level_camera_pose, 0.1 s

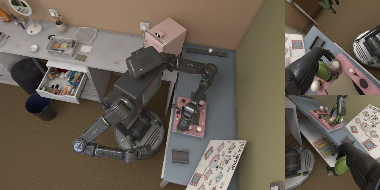R 15 1375 359, -3 96 27, 97 -3 23, 26, tips 15 18 124, 15 75 126, 6 43 74, -10 40 66, -21 39 59. L 272 1350 519, 16 93 33, 40 -36 84, 49, tips 15 -15 124, 24 -79 126, 6 -79 125, -10 -41 66, -21 -39 59. Base. Camera 1441, 0 87 49, 100 0 0
R504844340497596527597497523026t500500500i500500500m500500500r500500500l500500500 L568837380516593533540464584049t500500500i500500500m500500500r500500500l500500500 B500500500

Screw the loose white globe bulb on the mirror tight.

Rl499500500 L568837379500593536499464593049m500499500r500500501
